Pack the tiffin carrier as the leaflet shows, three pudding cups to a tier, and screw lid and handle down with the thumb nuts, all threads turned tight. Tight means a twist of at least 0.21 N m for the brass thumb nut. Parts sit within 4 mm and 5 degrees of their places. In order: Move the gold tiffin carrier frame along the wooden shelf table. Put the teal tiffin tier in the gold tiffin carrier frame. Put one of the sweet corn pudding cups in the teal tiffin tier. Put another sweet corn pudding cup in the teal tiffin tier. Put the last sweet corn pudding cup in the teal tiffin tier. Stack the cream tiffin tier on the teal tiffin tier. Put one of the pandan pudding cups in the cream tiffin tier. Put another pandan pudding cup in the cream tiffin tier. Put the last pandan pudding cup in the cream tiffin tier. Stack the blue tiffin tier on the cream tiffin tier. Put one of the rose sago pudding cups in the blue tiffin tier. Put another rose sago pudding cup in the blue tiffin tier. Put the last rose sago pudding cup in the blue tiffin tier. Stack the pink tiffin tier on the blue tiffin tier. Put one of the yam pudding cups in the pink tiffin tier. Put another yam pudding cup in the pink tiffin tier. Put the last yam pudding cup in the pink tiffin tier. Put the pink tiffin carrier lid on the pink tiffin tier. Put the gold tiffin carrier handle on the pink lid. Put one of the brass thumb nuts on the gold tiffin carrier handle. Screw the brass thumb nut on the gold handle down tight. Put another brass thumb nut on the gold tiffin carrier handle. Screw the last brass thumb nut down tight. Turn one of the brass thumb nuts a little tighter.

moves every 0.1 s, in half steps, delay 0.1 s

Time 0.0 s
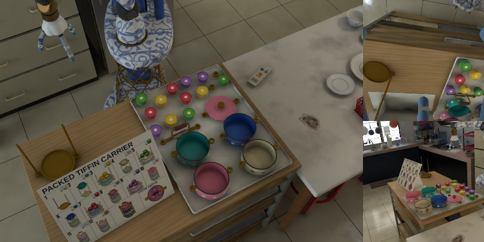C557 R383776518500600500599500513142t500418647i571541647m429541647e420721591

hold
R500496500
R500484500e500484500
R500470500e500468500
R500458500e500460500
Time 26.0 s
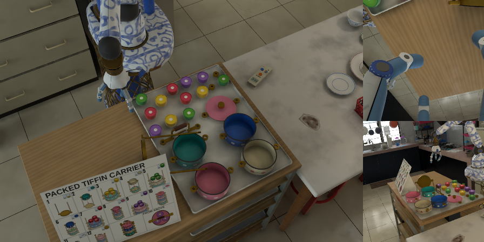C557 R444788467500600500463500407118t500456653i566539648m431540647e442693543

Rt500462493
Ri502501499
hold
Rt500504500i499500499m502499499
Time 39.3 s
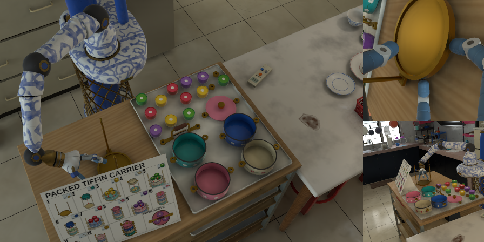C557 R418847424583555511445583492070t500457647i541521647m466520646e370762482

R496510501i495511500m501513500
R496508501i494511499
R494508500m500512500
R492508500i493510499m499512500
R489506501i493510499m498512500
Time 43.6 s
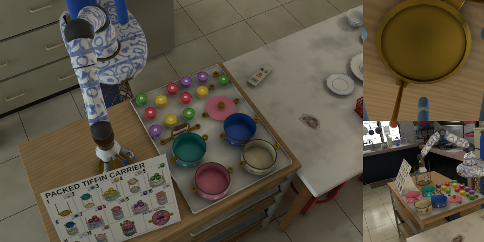C557 R433843426500600500407500464142t500418647i571541647m429541647e416725485

R500506500
R500518500
R501526498499500502500
R501526498
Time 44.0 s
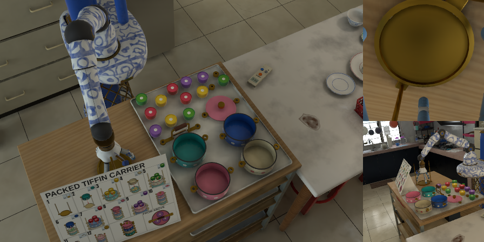C557 R433846426500600500407500464142t500418647i571541647m429541647e416727484

R500524500500500500500
R500522500
R500516500
hold
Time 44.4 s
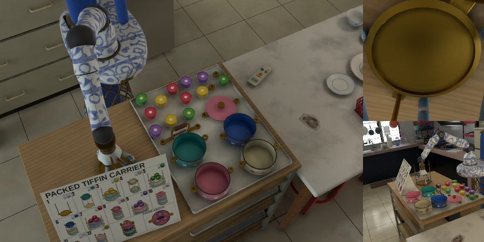C557 R433851426500600500407500464142t500418647i571541647m429541647e417730482

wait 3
Rt500506500i495497500m505497500
Rt500511500i490494500m510494500
Rt500506502i495497502m504497502
Rt500512504i483490505m516491505
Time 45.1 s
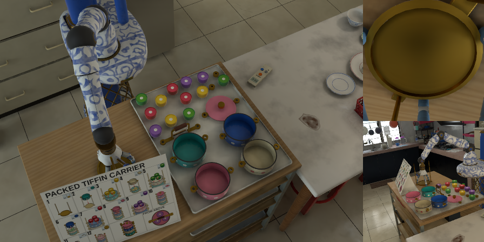C557 R433851426500600500407500464136t500423646i566539647m436537647e417730482

Rt500524505i468481505m529483505
Rt500530504i460476503m537479502
R500496500
R498484499m534480501
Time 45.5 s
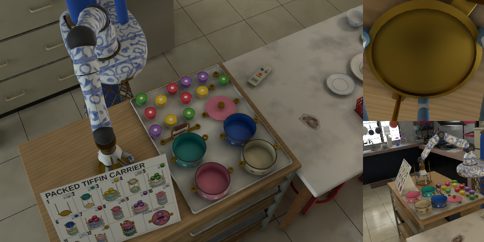C557 R433850426499600500407500464132t500425648i565538648m439536649e417730482

R498472499
R500462500i462476502m534481501
R501464502
R499468502
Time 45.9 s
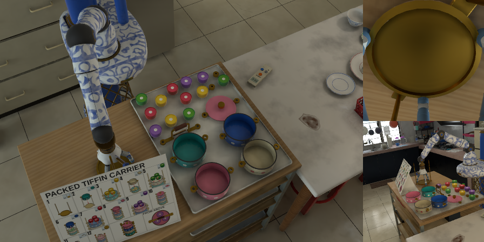C557 R433847426500600500407500464132t500424648i564538648m438535649e417727484

R500478500i463474502
hold
hold
R501466504500496500500
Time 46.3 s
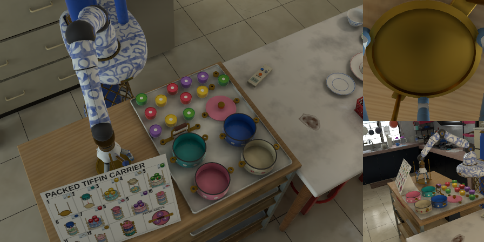C557 R433845426500600500407500464132t500424648i565538648m438535649e417726484

R501446513500490500500
R506448531500468500500i462477502m535480501e482464526
R512468551500444500500t500520501m534483500e480466525
R512498558500434500500t500514495i478490492m520489492
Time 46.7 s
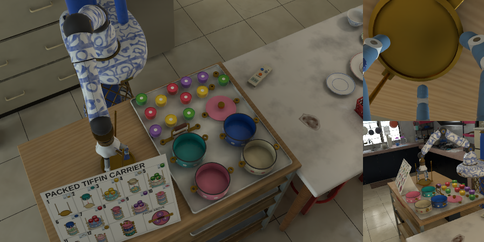C557 R434836430500600499415499448068t500451652i535518651m466519651e414718490

R512508560502434501500t500494495i516510496m484510496
R507504540502458501500t500485496i525515497m474515497
R501500517502486501500t500477499i531518500m469518500
Rt500481499i522513499m477513499
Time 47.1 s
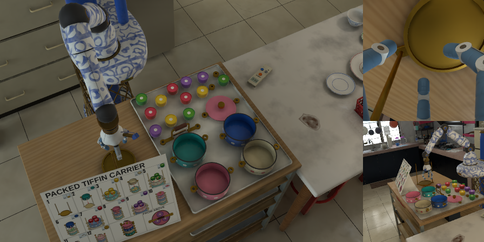C557 R436836439500600500440500420087t500446647i543525648m457525648e412716493

R499498502500500500500t500487499
hold
R499500502
Rt500500501
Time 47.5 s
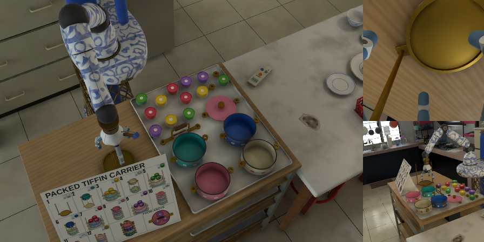C557 R436836439499600501441500419123t500430646i560534647m440535647e412716492

hold
Rt500501500
hold
hold
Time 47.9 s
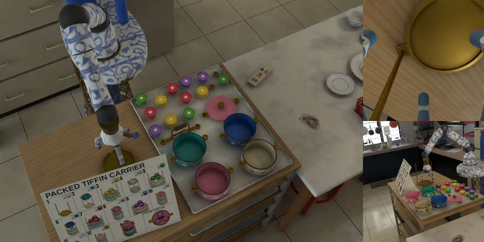C557 R436836439499600501441501419123t500430647i560535647m439535647e412716492

hold
hold
hold
R500500492496490499500
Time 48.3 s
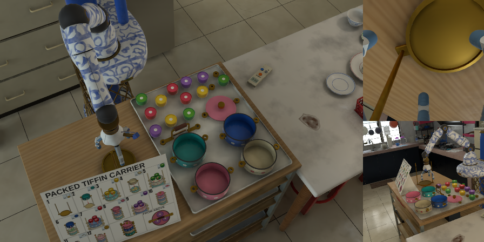C557 R436836439499600501441501419123t500430646i560535647m439535647e412716492

R500502479496480499500
R500506471496476499500
R503506468496474499500
R503510470496476499500
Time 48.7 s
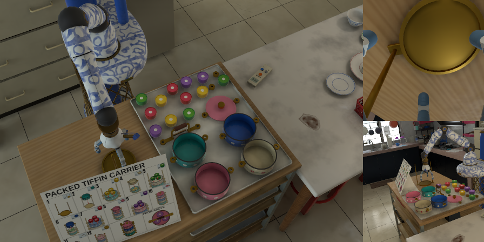C557 R436837434500600500454500411123t500430646i560535647m439535647e411720489

R501516475498480499500
R500522485498488499500
R502522494498494499500
R500514500
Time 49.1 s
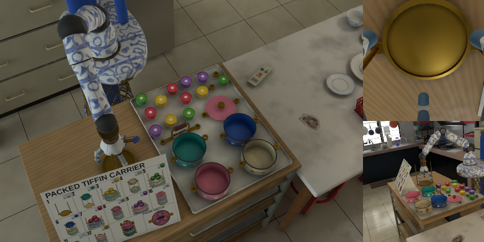C557 R437841430500600499466499406123t500430646i560535647m439535647e411724486

R500504500
hold
R500500500
hold
Rt500498500i502501500m498501500
Rt500494500i506503500m495503500
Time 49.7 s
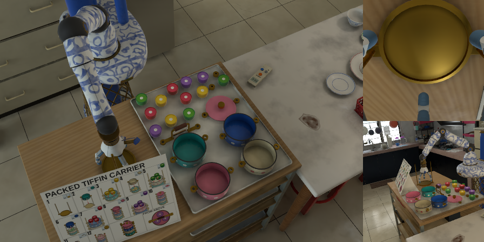C557 R437842430500600498466499406124t500430646i560535647m439535647e411724486

Rt500492501i509505500m492505500
Rt500492501i509505500m492505500
Rt500494500
Rt500496500
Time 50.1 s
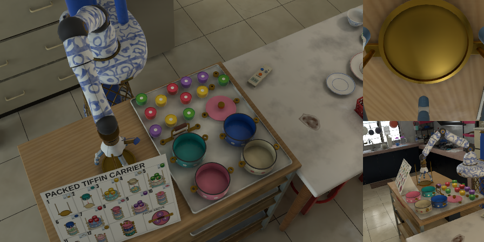C557 R437842430500600498466499406142t500420647i571541647m430541647e411724486

hold
Rt500499500
R500502500
R501512498502500501500
R501524496
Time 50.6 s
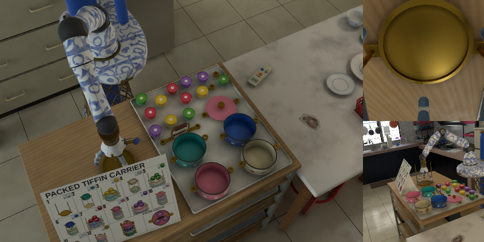C557 R437843430500600499466499406142t500418647i571541647m429541647e411725485

R501528496
R501524498500498500500
R500522500
R501520498
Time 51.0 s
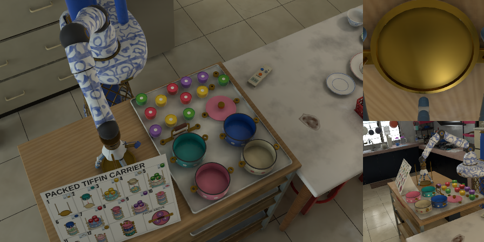C557 R437849429500600500467500406142t500418647i571541647m429541647e412729483

R500512500
hold
R500500500
hold
Rt500503500i497499500m502498500
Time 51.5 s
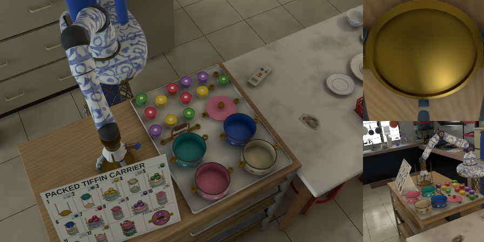C557 R437851429500600500467500406142t500418647i571541647m429541647e412730482

Rt500509500i492496500m507496500
Rt500512500i490494500m510494500
Rt500511500i496498500m509495500
Rt500507503i488493504m510494503
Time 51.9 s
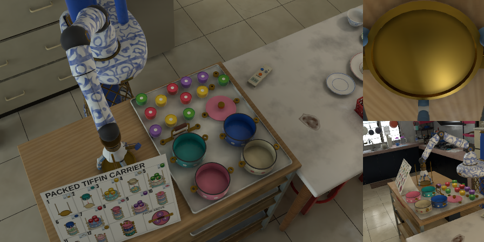C557 R437851429500600500467500406135t500425646i567539646m436537646e412730482

Rt500518505i472484506m524486505
R500496500t500528505i459476503m537478503
R499490502500498500500m537479502
R500484506500494500500t500528503m537480502
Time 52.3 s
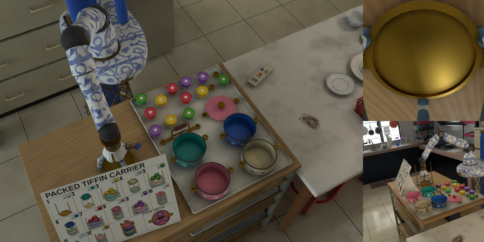C557 R437850429500600500467500406132t500426648i565538647m437535648e412730482

R501482517498476499500
R502484528498460499500
R503486534500454500500
R503478532500452500500e480482511
